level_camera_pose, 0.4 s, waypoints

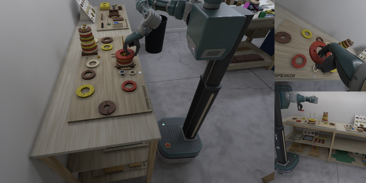R -37 475 785, -1 100 0, -99 -1 16, 24, tips 15 27 124, 24 66 126, 7 67 125, -10 41 57, -21 41 52. Base. Camera 1584, -1 71 70, 100 1 0
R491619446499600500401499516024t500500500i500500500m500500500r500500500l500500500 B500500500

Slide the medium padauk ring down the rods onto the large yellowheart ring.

R487611476499600500404499528009t502517495i499490497m499492497r499502499
